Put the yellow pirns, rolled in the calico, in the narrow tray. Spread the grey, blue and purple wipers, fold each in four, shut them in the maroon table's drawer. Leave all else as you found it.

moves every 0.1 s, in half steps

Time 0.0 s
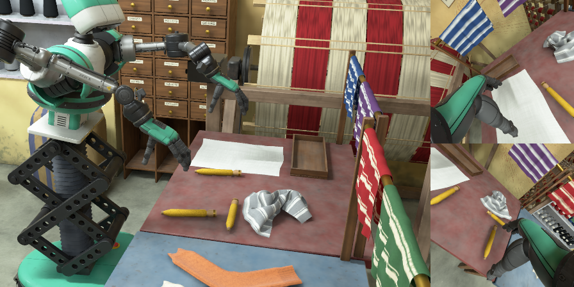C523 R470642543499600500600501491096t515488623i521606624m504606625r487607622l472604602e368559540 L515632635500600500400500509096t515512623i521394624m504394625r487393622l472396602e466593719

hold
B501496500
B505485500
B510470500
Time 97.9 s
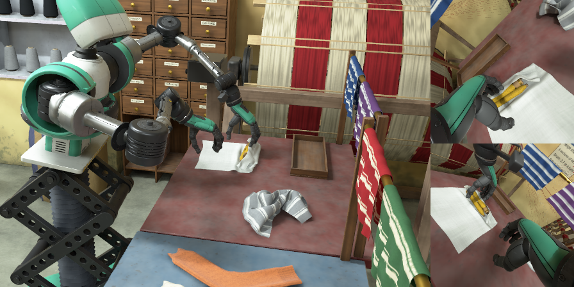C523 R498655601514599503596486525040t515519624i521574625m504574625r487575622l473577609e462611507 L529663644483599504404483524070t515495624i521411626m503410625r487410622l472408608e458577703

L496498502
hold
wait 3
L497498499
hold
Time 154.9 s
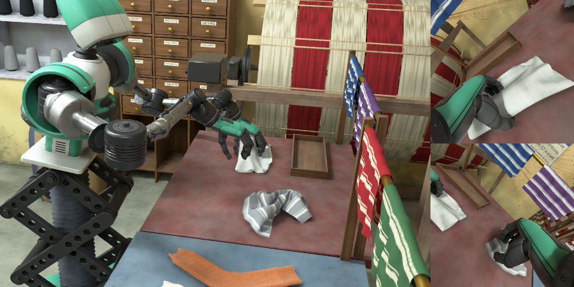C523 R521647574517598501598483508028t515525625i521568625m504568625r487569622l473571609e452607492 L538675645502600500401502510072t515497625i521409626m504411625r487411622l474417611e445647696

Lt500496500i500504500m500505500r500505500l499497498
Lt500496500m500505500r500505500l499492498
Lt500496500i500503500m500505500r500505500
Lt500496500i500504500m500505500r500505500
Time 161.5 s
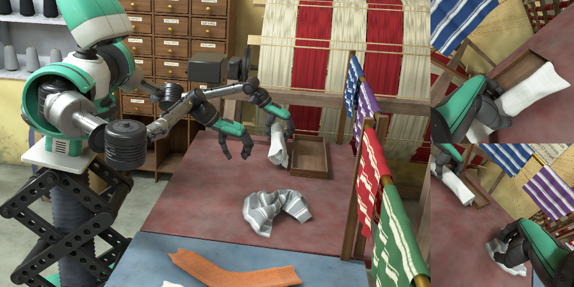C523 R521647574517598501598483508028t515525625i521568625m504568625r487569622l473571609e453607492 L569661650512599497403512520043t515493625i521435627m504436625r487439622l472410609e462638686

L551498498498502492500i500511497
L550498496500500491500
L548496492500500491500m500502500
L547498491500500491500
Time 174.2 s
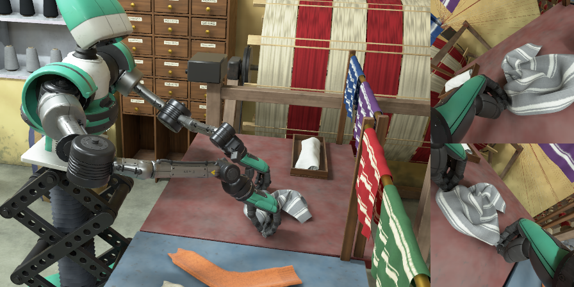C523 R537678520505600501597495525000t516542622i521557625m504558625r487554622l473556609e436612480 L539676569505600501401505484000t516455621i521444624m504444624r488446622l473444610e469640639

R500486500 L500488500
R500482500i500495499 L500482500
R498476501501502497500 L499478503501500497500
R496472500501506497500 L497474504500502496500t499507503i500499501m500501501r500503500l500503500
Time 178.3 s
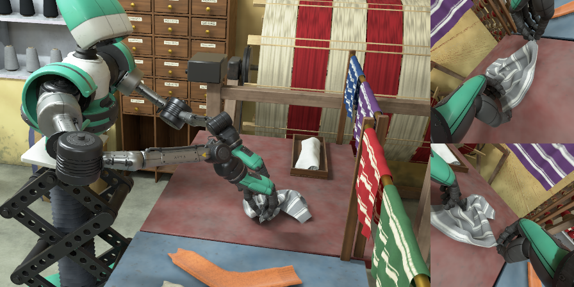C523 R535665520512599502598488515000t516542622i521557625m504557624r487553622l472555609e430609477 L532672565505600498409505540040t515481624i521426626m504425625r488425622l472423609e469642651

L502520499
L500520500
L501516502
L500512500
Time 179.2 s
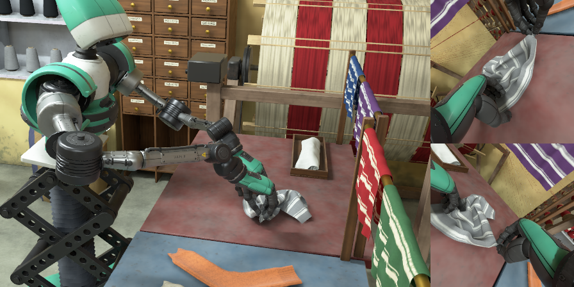C523 R535665520512599502598488515000t516542622i521557625m504557624r487553622l472555609e430609477 L533676565505600498409505540040t514481624i521426626m504425625r488425622l472423609e469643651

hold
Lt501500500
Lt501498500i500501500r500505500l500505500
Lt501494500i500504500m500501500r500506500l500506500
L502506499t501489499i500506499m500502500
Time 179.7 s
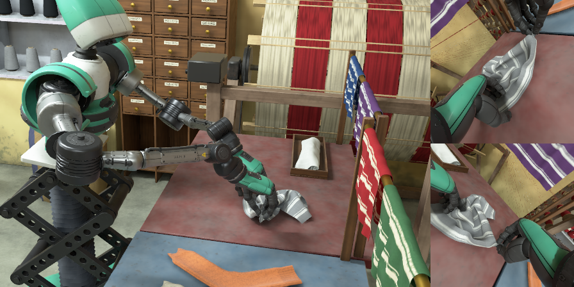C523 R535665520512599502598488515000t516542622i521557625m504557624r487553622l472555609e430609477 L533676565505600498409505540038t514480624i521428626m504426625r488430622l472428609e469643651

L504506498t501488498i500506499m500503499r500503500l500503500
L506506499m500503499r500503500l500503500
Lt501492498i500504499m500504499r500503500l500503500
L504504500t501494499r500503500
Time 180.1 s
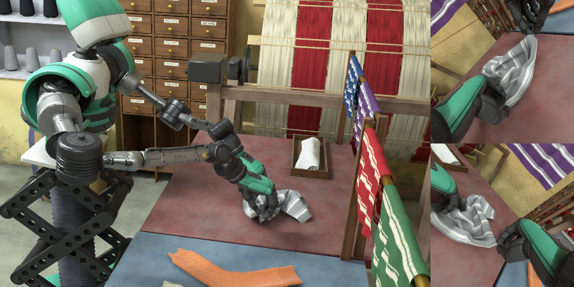C523 R535665520512599502598488515000t516542622i521557625m504557624r487553622l472555609e430609477 L534676564505600498409505540022t516469622i521434624m504430624r488433622l472431609e469643650

R500498500 Lm500503500l500502500
L502502499t500497500i500502500r500502500
L504502498t500497500i500502500m500502500r500502500l501502500
Li500502500m500502500l501502500
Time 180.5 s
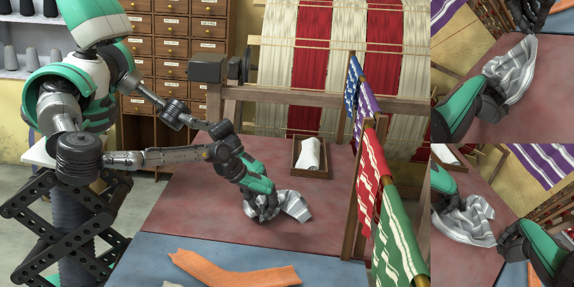C523 R535665520512599502598488515000t516542622i521557625m504557624r487553622l472555609e430609477 L534676564505600498409505540016t516465622i521437624m504432624r488436622l472433609e469643650

L504502500t500497500i500502500m500502500r500502500l500503500
Li500502500m500502500r500502500
Lt500497499i500502500m500502500r500502500l500502500
Lt500497499i500503500m500502500r500502500l500502500
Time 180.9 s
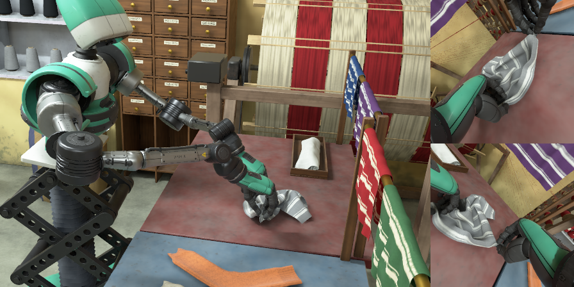C523 R535665520512599502598488515000t516542622i521557625m504557624r487553622l472555609e430609477 L534676564505600498409505540011t516463622i521439624m504435624r488438622l472436609e469643649

Lm500502500r500502500
L500502500t500498500m500502500l500502500
Li500502500m500502500r500502500
hold
Lt500498500i500502500m500502500r500502500l500501500
Ll500502500
Lt500498500i500502500m500502500r500502500
Lt500498500l500502500
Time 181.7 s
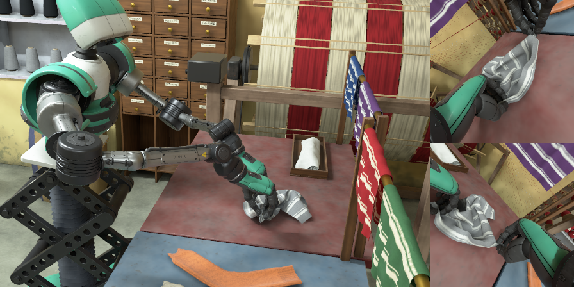C523 R535665520512599502598488515000t516542622i521557625m504557624r487553622l472555609e430609477 L535676564505600498409506540004t516459622i521442624m504439624r488442622l472440609e469643649

Li500502499m500502500r500502500
Lt500497499i500503499l500502500
Lm500502500r500502500
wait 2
R500498500
R500498500500502500500 L500498500
R498494501 L501494502
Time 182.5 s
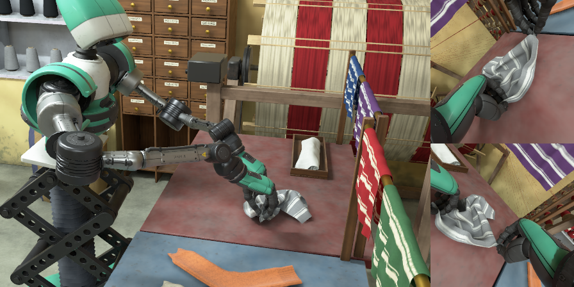C523 R535665520512599502598488515000t516542622i521557625m504557624r487553622l472555609e430609477 L535676564505600498409506540002t516459622i521443624m504441624r488445622l472442609e469643649

R498492501500504500500 L501490502
R497488499499506498500 L501482502500498500500i500503500l500501500
R497484499499506498500 L501474502
R496480502501506497500 L504466507498494496500
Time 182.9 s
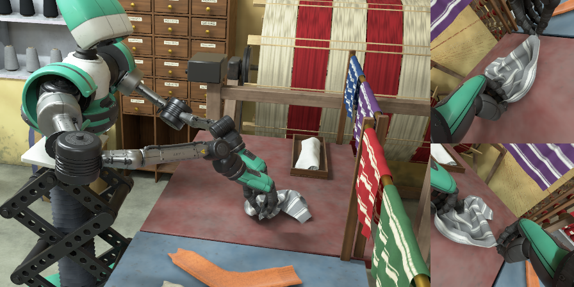C523 R535662520513599501598487512000t515542622i521557625m504557624r487553622l472555609e430608476 L535673564505600498408505539001t516459622i521444624m504441624r488445622l472443609e470642649

R496478502501508497500 L508460511497492495500t500496499m500501500r500501500
R495476503501510497500 L510458515499490494500
R496472505499510498500 L510454515499490494500
R496468505501510497500 L509454513498488492500i499504499m500501500r500501500l500501500
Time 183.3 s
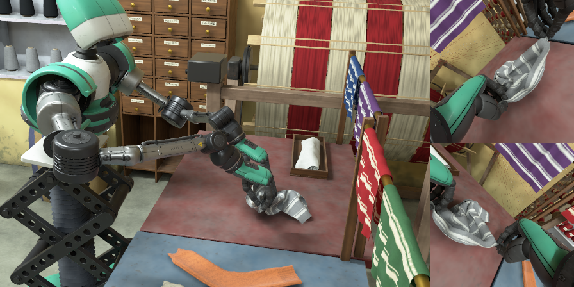C523 R534658520515599501599485505000t515543622i521557625m504557624r487553622l472555609e429607476 L537665567509600497406510533000t516458622i521444625m504442624r488445622l472443609e471640650

R497464504500510496500 L509450513498488492500
R497458504499510494500 L509448513498488492500e510482506
R497454506498510492500 L510446515497490490500t501495499m500501500
R498448508500510491500 L511444512497490490500r500501500l501501500
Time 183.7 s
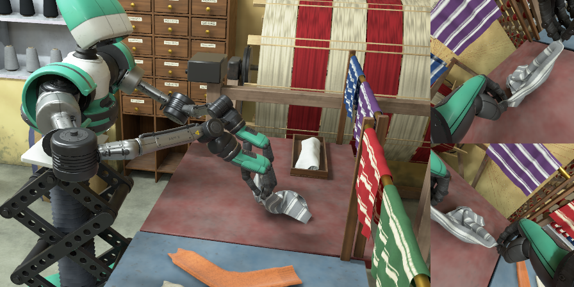C523 R534649521519598499598481498000t515543622i521557625m504557624r487553622l472555609e428606476 L539654569516599496405516525000t515458622i521444625m504443624r488446622l472444609e472637652

R498448508500510491500 L509442513497490490500
R497444506499510489500 L510436510499490489500i500505498m500502499
R497442506499510489500 L510436510499492489500t501495498r500501500l500501500
R497442506499510489500 L507434510499492489500
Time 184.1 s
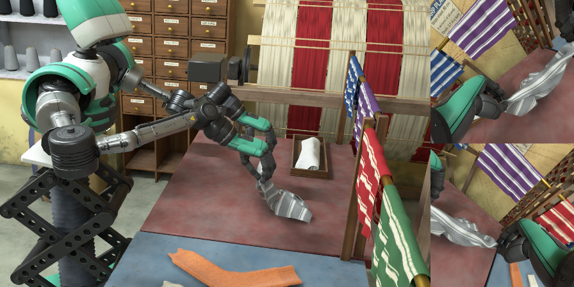C523 R534638522526597497596474492000t515543622i521557625m504557624r487553622l472555609e428604475 L541642572523597496405523519000t515458622i521443625m504443624r488447622l473445609e474634651

R497442506500508491500 L507436510499492489500m500501500
R497442506500506491500e503482501 L506436508499492489500
R498440505500506491500 L504434507499494489500
R497442504499506494500 L503432505500496491500e514470497
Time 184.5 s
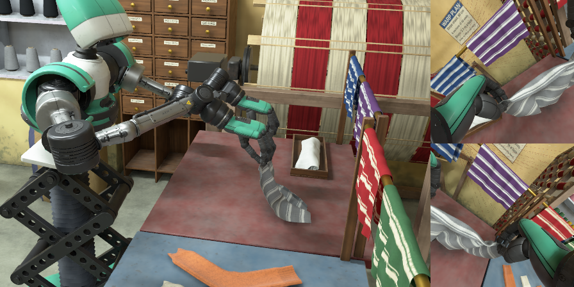C523 R534626523532595495594468487000t515543622i521557625m504557624r487553622l472555609e429601475 L543629574530595496406531513000t515458622i521444625m504443624r488448622l472446609e477629650

R497442504499506494500 L502434504498496492500e514468497
R497442504499506494500 L501436502499496494500
R497440504499506494500 L499434503499498494500
R496442502499506494500 L498434501501498493500
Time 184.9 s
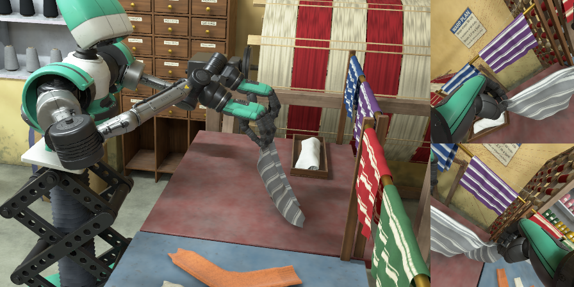C523 R533615524536593493592464483000t515543622i521556625m504557624r487553622l472555609e430599476 L543615574535594496407535511000t515458622i521444625m504443624r488448622l472446609e479623649

R496440502499506494500 L499434503500498491500
R496444502499504494500 L500434500499498494500e512460496
R497444504500504496500e510480506 L501436502499498494500e512448505
R498454501498504496500 L499446503499498494500e510452506
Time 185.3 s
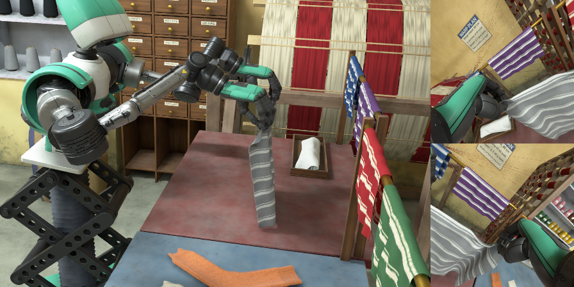C523 R533603524539592491589460480000t515543622i521556625m504557624r487553622l472555609e432596477 L543602574540592496409540510000t515458622i521444625m504443624r488448622l472446609e481615648

R498460501498504496500 L499456503
R498476501 L498472501499500498500
R498482501499502498500 L500480500499500498500
L500492500
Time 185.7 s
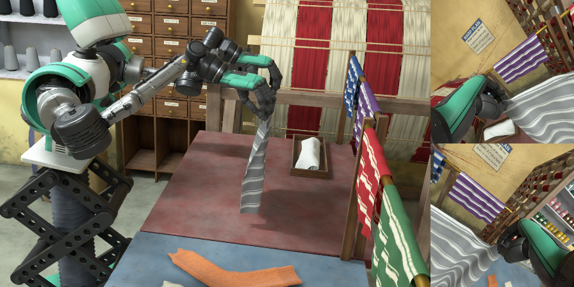C523 R533597524541591490588458479000t514543622i521556625m504557624r487553622l472555609e434594478 L543596575542591496410542509000t515458622i521444625m504443624r488448622l472446609e482610648

Rm500499500 L500496500
Rt502505499
R500498500
hold
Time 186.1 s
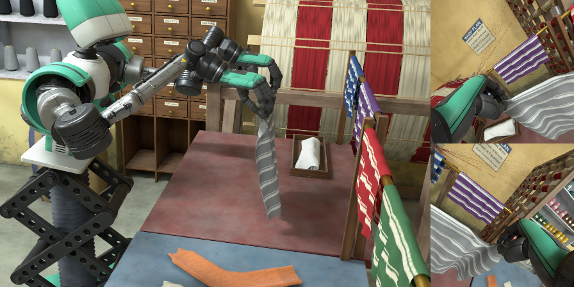C523 R533597524541591489588458479000t514543622i521556625m504556624r487553622l472555609e434594478 L543595575542591496410542509000t515458622i521444625m504443624r488448622l472446609e482610648

Rt502505498i500495498m501498499r500499500l500499500
hold
hold
Rm500499500
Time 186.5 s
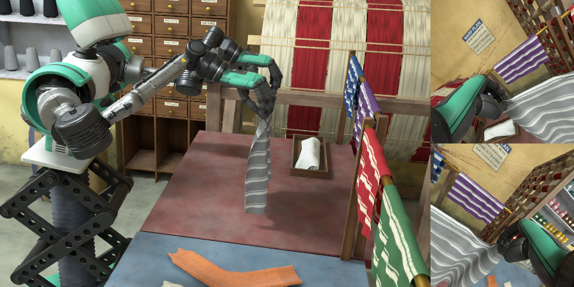C523 R533597524541591489588458478000t514543622i521556625m505556624r487552622l472554609e434594478 L543595575542591496410542509000t515458622i521444625m504443624r488448622l472446609e482610648

hold
hold
hold
hold
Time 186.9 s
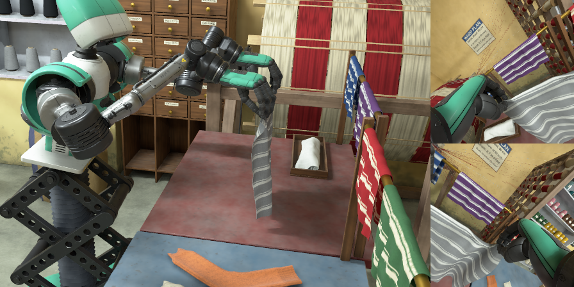C523 R533597524541591489588458479000t514543622i521556625m504556625r487552622l472554609e434594478 L543595575542591496410542509000t515458622i521444625m504443624r488448622l472446609e482610648

hold
hold
hold
hold
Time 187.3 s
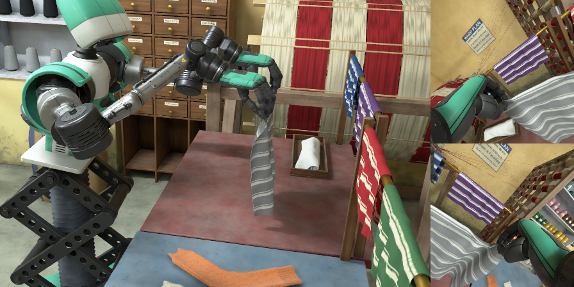C523 R533597524541591489588458479000t514543622i521556625m504556625r487552622l472554609e434594478 L543595575542591496410542509000t515458622i521444625m504443624r488448622l472446609e482610648

hold
hold
hold
hold
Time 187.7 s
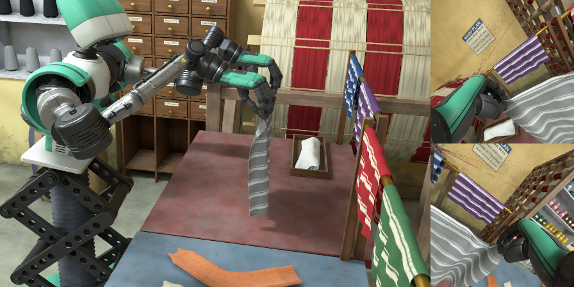C523 R533597524541591489588458478000t514543622i521556625m504556625r487552622l472554609e434594478 L543595575542591496410542509000t515458622i521444625m504443624r488448622l472446609e482610648

hold
hold
hold
hold
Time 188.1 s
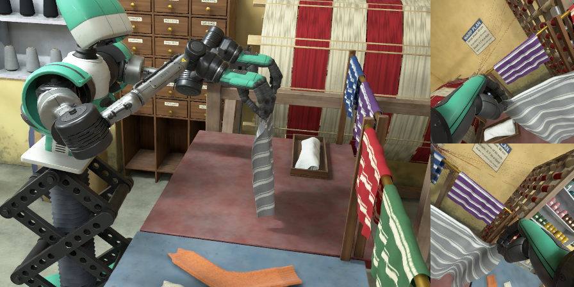C523 R533597524541591489588458478000t514543622i521556625m504556625r487552622l472554609e434594478 L543595575542591496410542509000t515458622i521444625m504443624r488448622l472446609e482610648

hold
hold
hold
hold
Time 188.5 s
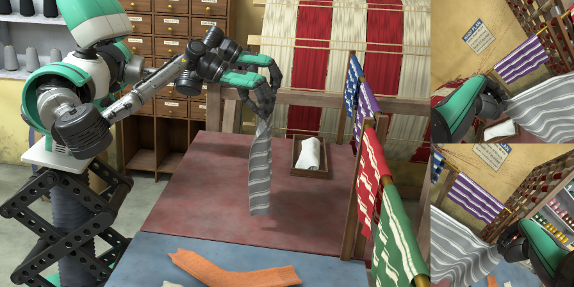C523 R533597524541591489588458478000t514543622i521556625m504556625r487552622l472554609e434594478 L543595575542591496410542509000t515458622i521444625m504443624r488448622l472446609e482610648

hold
hold
hold
hold
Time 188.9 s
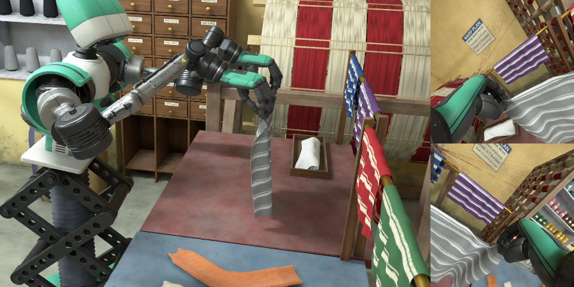C523 R533597524541591489588458479000t514543622i521556625m504556625r487552622l472554609e434594478 L543595575542591496410542509000t515458622i521444625m504443624r488448622l472446609e482610648

hold
hold
hold
hold
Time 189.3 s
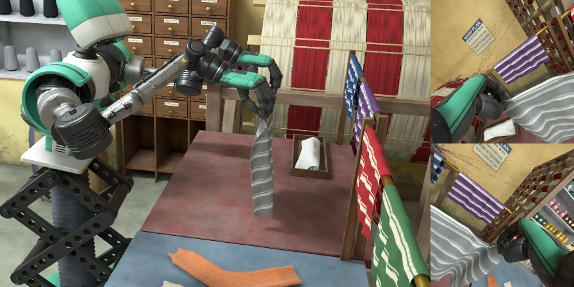C523 R533597524541591489588458479000t514543622i521556625m504556625r487552622l472554609e434594478 L543595575542591496410542509000t515458622i521444625m504443624r488448622l472446609e482610648

hold
hold
hold
hold
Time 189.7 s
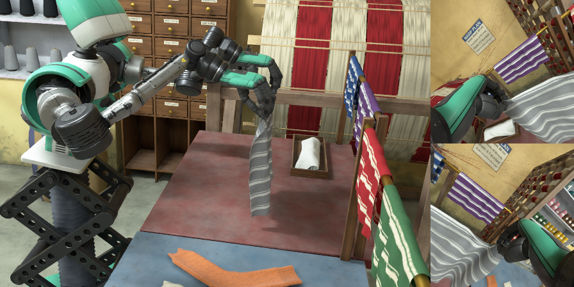C523 R533597524541591489588458479000t514543622i521556625m504556625r487552622l472554609e434594478 L543595575542591496410542509000t515458622i521444625m504443624r488448622l472446609e482610648

hold
hold
hold
hold
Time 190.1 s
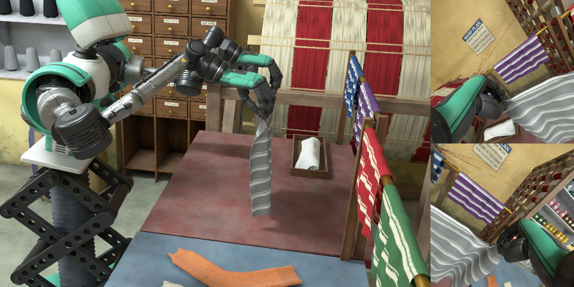C523 R533597524541591489588458479000t514543622i521556625m504556625r487552622l472554609e434594478 L543595575542591496410542509000t515458622i521444625m504443624r488448622l472446609e482610648

hold
hold
hold
hold
